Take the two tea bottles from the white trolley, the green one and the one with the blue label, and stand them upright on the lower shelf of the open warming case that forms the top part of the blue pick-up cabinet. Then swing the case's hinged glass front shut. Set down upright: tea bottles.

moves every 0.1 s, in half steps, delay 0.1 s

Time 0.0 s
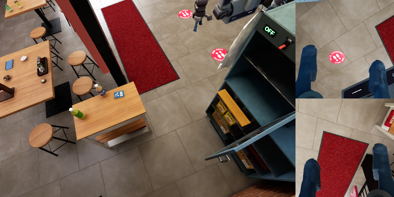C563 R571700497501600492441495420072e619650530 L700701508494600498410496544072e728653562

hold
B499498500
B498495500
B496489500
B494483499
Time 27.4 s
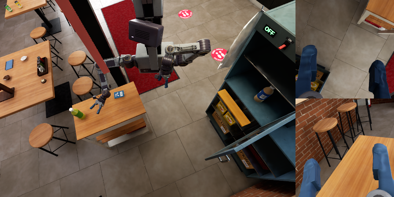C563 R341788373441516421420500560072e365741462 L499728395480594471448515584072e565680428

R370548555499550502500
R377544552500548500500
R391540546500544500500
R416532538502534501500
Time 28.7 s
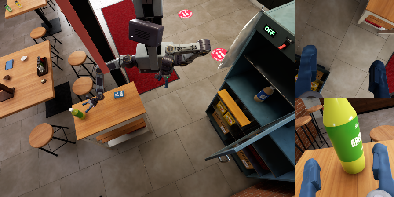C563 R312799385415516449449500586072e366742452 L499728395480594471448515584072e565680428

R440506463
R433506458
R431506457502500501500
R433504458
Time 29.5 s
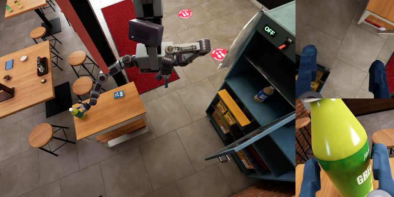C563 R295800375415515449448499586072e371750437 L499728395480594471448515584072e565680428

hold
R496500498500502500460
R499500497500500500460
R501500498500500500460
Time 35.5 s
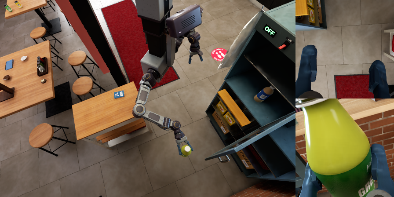C563 R539762282536515408407500464066e456734347 L565728442517594469402515491072e566680513

B504503585
B504503583
B504503580
B504503577
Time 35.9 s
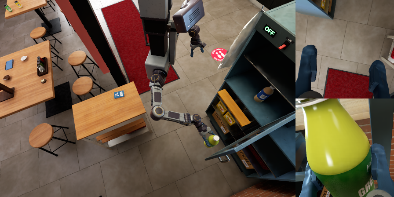C563 R584762298557515419418500442066e488733341 L570728460524594474407515467072e554680530

B504502574
B504502570
B503502566
B503502562
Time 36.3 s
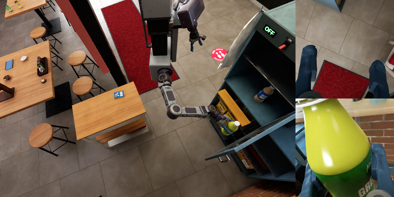C563 R615762318571515432431500428066e516734343 L570728474528594479415515450072e540680541

B503502557
B503502552
B502502547
B502502542
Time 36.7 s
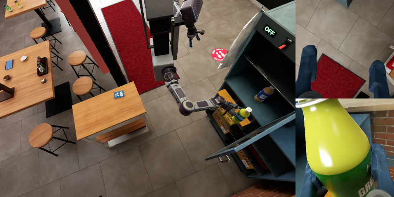C563 R639762341582515445444500417066e537734348 L569728487531594485424515436072e527680548

B502501536
B502501530
B501501524
B501501517
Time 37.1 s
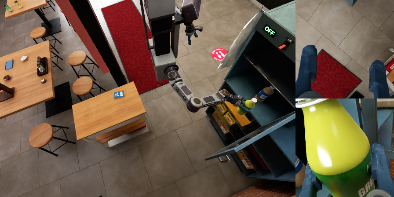C563 R653762359588515455454500411066e550734354 L567728496533594488432515428072e519680551

B500500511
B500500505
hold
hold
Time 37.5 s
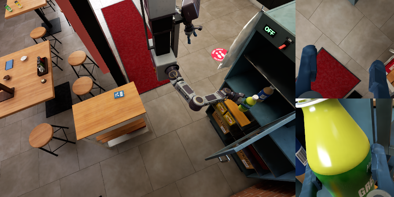C563 R656762363589515457457500410066e555734356 L566728498533594489434515426072e516680551

R502498520500492500500
R501498542500484500500
R503500578500472500500
R505500605500462500500
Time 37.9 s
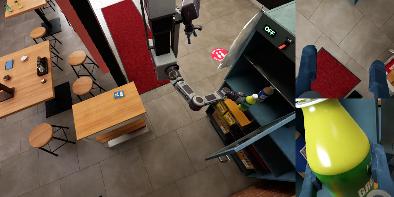C563 R656762365590515460459500409066e554734356 L566728498533594489434515426072e516680551

R506500627500454500500
R507500640500450500500
R506500647500446500500
R506500648500446500500
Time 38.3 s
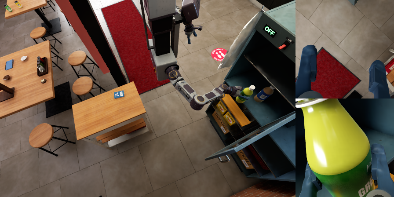C563 R657762386597515483483500401066e556733357 L566728498533594489434515426072e516680551

R504500646500444500500
R508500643500446500500
R523502632500452500500
R543506617500460500500
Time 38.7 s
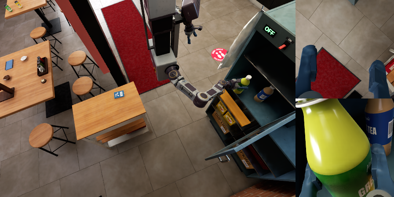C563 R658763408598516512512500401066e562731361 L566728498533594489434515426072e516680551

R570508589500474500500
R588510564
R585514541500494500500
R568518525
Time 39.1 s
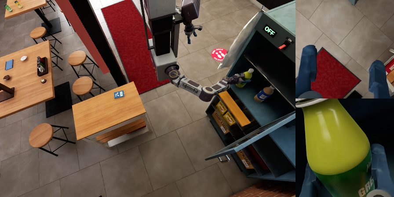C563 R669765422595515526526500404066e572730370 L566728498533594489434515426072e516680551

R542522514
R522528505500500500510
hold
R503514499
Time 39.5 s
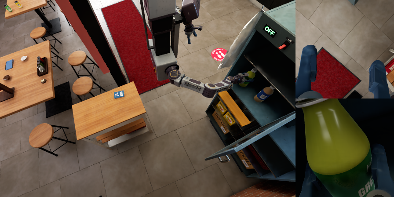C563 R676768425595515527527500404068e578732378 L566728498533594489434515426072e516680551

hold
R496504498
R479500493
R454498486
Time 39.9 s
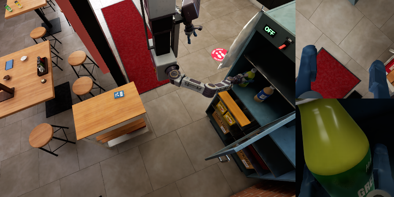C563 R675769425595515527527500404072e579733379 L566728498533594489434515426072e516680551

R424498478
R405498472
R395502466
R392508458
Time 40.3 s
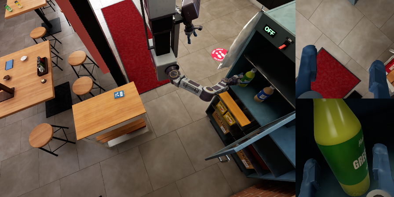C563 R664769421595516526527500404072e573732371 L566728498533594489434515426072e516680552

R395522446
R402532434
R419536435
R439532445
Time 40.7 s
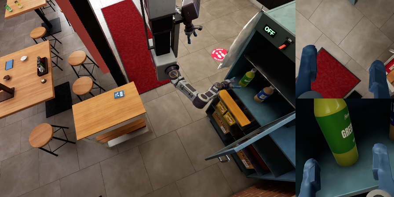C563 R648772413595516526527500404072e561734360 L566728498533594489434515426072e516680552

R463522464
R482514481500498500500
hold
hold
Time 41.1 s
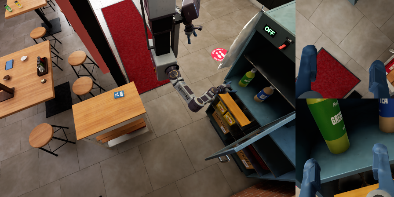C563 R642776407595516527527500404072e553737355 L566728498533594489434515426072e516680552

hold
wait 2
B500499500
B499492494
B498478484
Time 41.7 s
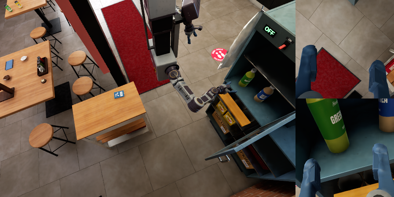C563 R642776407595516527528500404072e553737355 L566728497533594489434515426072e516680551

B496463473
B494450464
B493443458
B493440456
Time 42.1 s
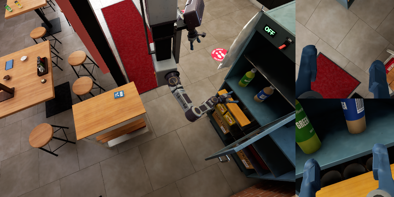C563 R638776379597516519519500402072e547737338 L570728476532594487428515432072e523680537

B493443458
B494450463
B495461471
B499477482
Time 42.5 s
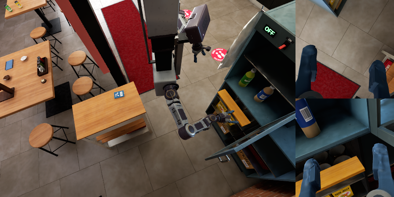C563 R629776340598516508508500400072e533737310 L573728444530594483421515441072e534680510

hold
hold
hold
hold
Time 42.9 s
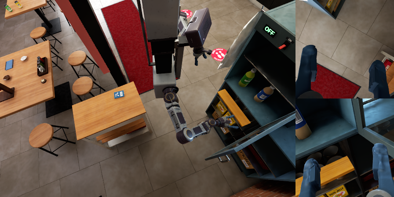C563 R628776335599516506506500400072e529737303 L573728439530594482420515442072e536680503

hold
hold
R487504490499500502500
R470508478500498504500
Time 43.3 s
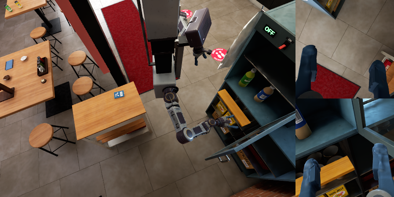C563 R628776335599516506506500400072e529737303 L573728439530594482420515442072e536680503

R443514456499496508500
R420520439499494513500
R400526424497492516500
R388528417497492518500
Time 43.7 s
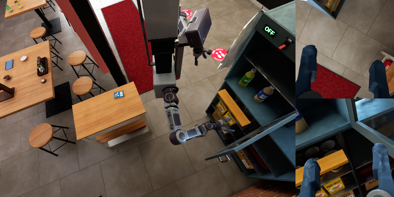C563 R619778328598520507508499400072e518739301 L573728439530594482420515442072e536680503

R381530412498492519500
R379530411498492519500
R378530408498492519500
R378530408498492519500
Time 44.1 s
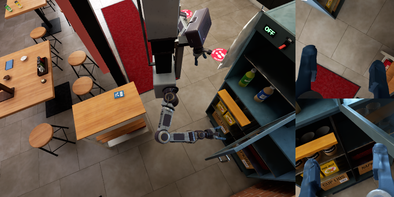C563 R603782316595528511511499401072e494745304 L573728439530594482420515442072e536680503

R378528408498490519500
R378528408496490520500
R378528408496492520500
R378530408496492520500
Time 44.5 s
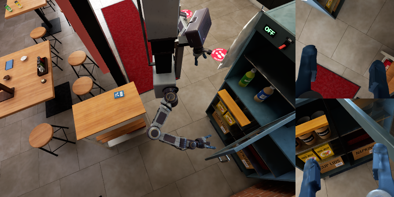C563 R582787300591539515517499401072e480742310 L573728439530594482420515442072e536680503

R381530407498492519500
R387528403498492519500
R411528389499492517500
R442526377498494514500
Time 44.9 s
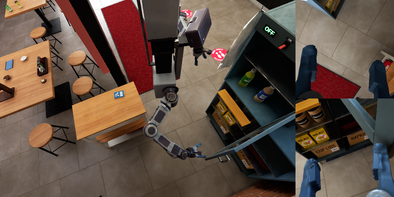C563 R564792286586548518521500402072e475737313 L573728439530594482420515442072e536680503

R490522367498496510500
R529518367
R560514382
R575512402499500502500
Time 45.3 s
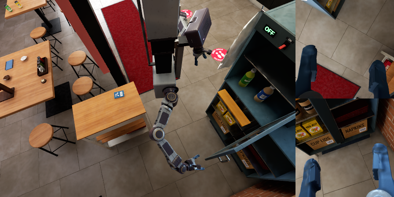C563 R561796266583552520523501403072e485737307 L573728439530594482420515442072e536680503

R586506433
R595500467
R596494494
R586496513
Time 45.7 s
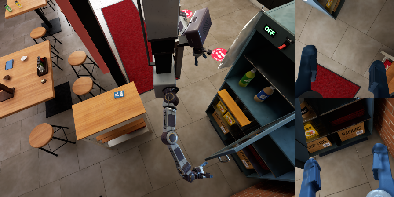C563 R574797256583552521524502403072e505743302 L573728439530594482420515442072e536680503

R565498517
R538498512
hold
hold
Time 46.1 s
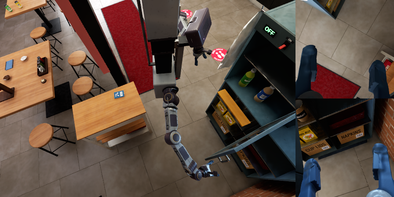C563 R584797259582553520524501403072e511743301 L573728439530594482420515442072e536680503

hold
hold
R497500512498500499500
R492502523
R486502533
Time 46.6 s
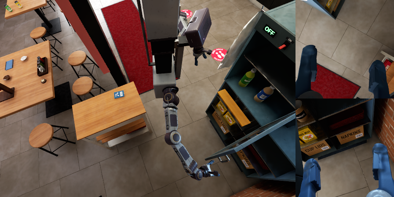C563 R584797259583553520523500403072e510743301 L573728439530594482420515442072e536680503

R483500539498498499500
R481498544
R480498552500496500500
R480498557500494500500
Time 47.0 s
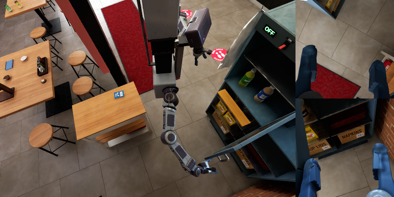C563 R582797264583553519523499403072e503742302 L573728439530594482420515442072e536680503

R481498559
R480498566500494500500
R479500574500494500500
R479500583502492501500e446494518
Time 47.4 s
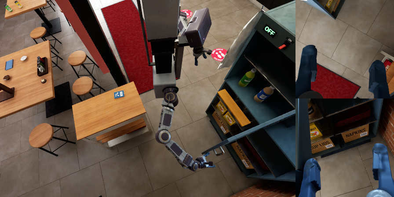C563 R579797274582553521526499403072e494742304 L573728439530594482420515442072e536680503

R483500591e448492519
R486500598502492501500
R490500604500492500500
R495502611500492500500
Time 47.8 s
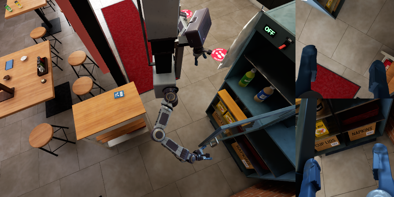C563 R576797287581553524529499404072e486741307 L573728439530594482420515442072e536680503

R506502618500492500500
R522500621
R539500621503494499500
R555500620503494499500
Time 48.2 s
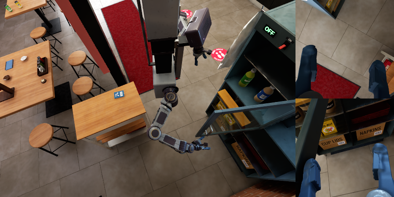C563 R576797305580553527532499405072e480741310 L573728439530594482420515442072e536680503

R566500616502492501500
R573498608500494500500
R577498603500494500500
R581498596
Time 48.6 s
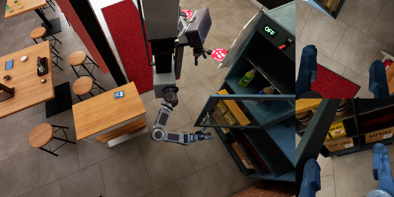C563 R584797321579553529535500406072e486743307 L573728439530594482420515442072e536680503

R583500590500496500500
R583500584500496500500
R581500581
R567500581
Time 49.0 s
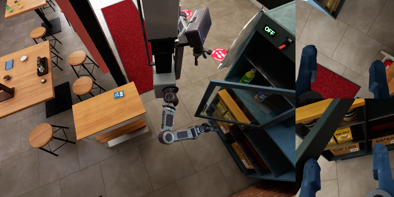C563 R597797336579553531537500407072e503743302 L573728439530594482420515442072e536680503

R550500585500498500500
R532500592
R517502601500498500500
R510500607
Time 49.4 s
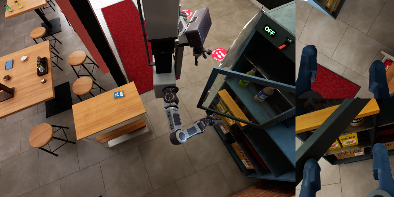C563 R608797350578553532539500408072e521738301 L573728439530594482420515442072e536680503

R511500611e604490532
R515500611
R521500614
R528500612
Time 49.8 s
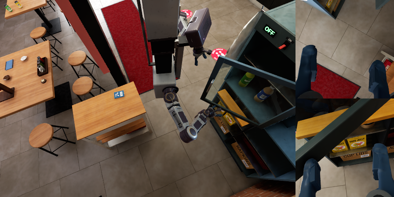C563 R609797365578553533539499408072e537736305 L573728439530594482420515442072e536680503

R535500611
R544500604
R555500596
R562500583500502500500
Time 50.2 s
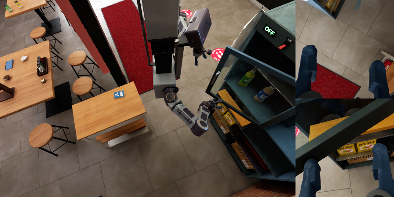C563 R615797384578553533539499408072e555735316 L573728439530594482420515442072e536680503

R568500571
R568498560
R567498551500502500500
R563498545
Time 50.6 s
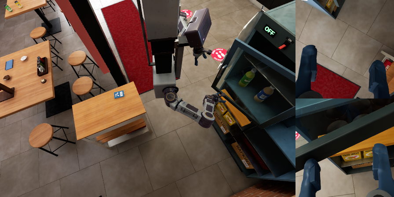C563 R625798396578553532538499408072e566734328 L573728439530594482420515442072e536680503

R561498540500502500500
R557500534500502500500
R555500530
R550500526500504500500
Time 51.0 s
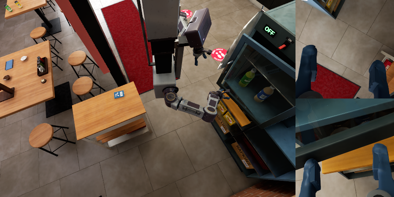C563 R635797403579553531537499407072e571735337 L573728439530594482420515442072e536680503

R549500523
R546500520
R539498515
R507494503
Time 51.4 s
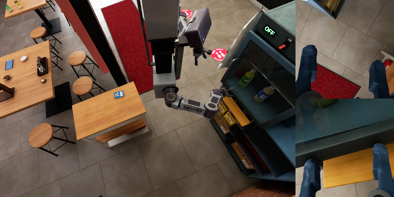C563 R642798408579553530536500407072e574737344 L573728439530594482420515442072e536680503

R471490487
R428484471
R400480459
R396478459
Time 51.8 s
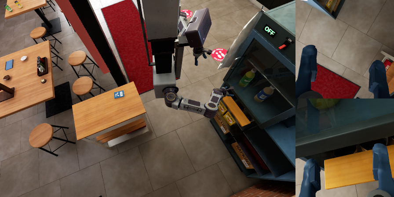C563 R640796407579553530536500407072e574736342 L573728439530594482420515442072e536680503

R407480464
R430486474
R453490482
R472494488
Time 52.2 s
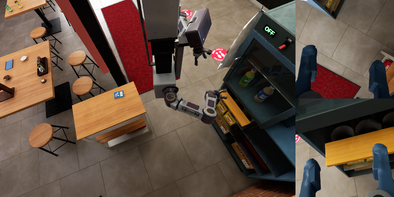C563 R627793402579553530536499407072e568733332 L573728439530594482420515442072e536680503

hold
hold
hold
hold
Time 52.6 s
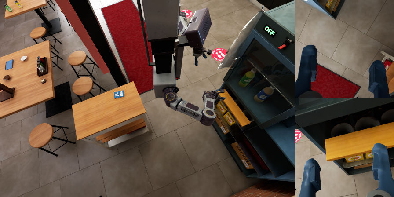C563 R622792400579553530536499407072e567732330 L573728439530594482420515442072e536680503

hold
hold
hold
R499502502
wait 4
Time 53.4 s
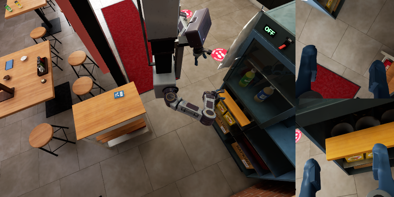C563 R622793400579553530536499407072e567732330 L573728439530594482420515442072e536680503

hold
hold
hold
hold
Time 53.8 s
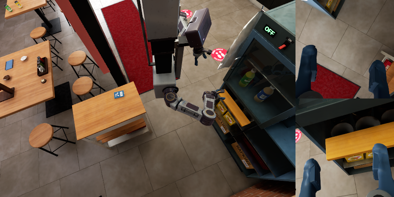C563 R622793400579553530536499407072e567732330 L573728439530594482420515442072e536680503

hold
hold
hold
hold
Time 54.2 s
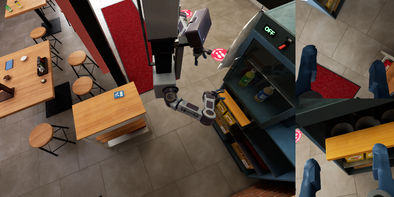C563 R622793400579553530536499407072e567732330 L573728439530594482420515442072e536680503

done
